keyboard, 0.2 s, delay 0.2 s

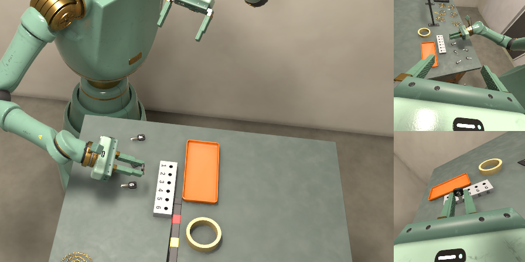R -26 1259 942, 96 27 -5, -10 17 -98, 21. L 61 1033 1270, -35 56 -75, -90 3 44, 110. Camera 1346, 8 75 65, 99 -11 0

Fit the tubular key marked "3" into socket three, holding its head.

R> d28 f9 w3 k3 q1 j1 x21
